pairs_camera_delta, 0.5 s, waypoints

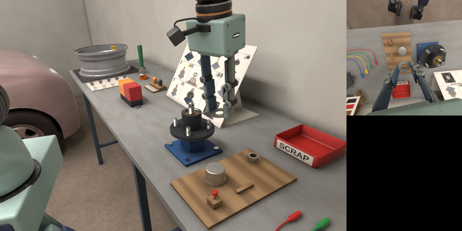R 101 -23 526, 15 85 50, -64 -30 71, 37. Camera 415, -6 -90 -42

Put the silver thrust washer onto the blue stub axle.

position x=-48 y=-49 z=+123 rotation rx=-5.0 ry=-1.6 rz=+4.3 grip=-2
